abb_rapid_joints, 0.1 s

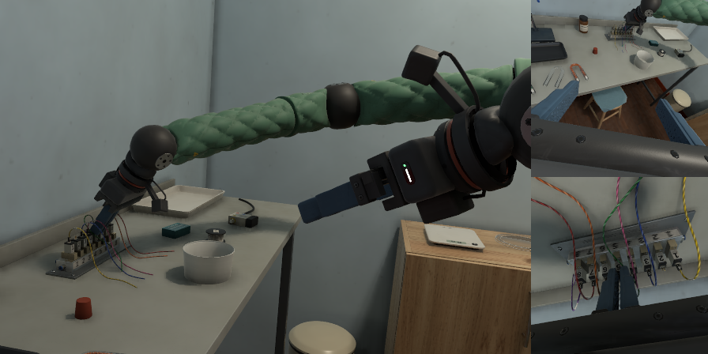R joints 81 17 -95 65 -126 62 -115, 1066 -26 67, 55 -6 -83, 9 100 -1, 5. L joints -6 48 22 137 -102 68 -6, 592 381 262, 67 -57 -48, -62 -78 8, 110. Torso joints 767. Camera 618 873 366, 12 -98 -18, -99 -14 7
T_ROB_R: MoveAbsJ [81.1,16.8,-95.0,65.0,-125.8,62.0,-115.4], vmax, fine, tool0;
T_ROB_R: g_MoveTo 4.5;
T_ROB_L: MoveAbsJ [-5.5,47.6,22.3,136.7,-101.9,67.6,-6.3], vmax, fine, tool0;
T_ROB_L: g_MoveTo 110.0;
Set_torso [766.9];

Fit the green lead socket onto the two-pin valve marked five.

T_ROB_R: MoveAbsJ [81.1,16.7,-95.1,64.8,-125.8,62.0,-115.4], vmax, fine, tool0;
T_ROB_R: g_MoveTo 19.5;
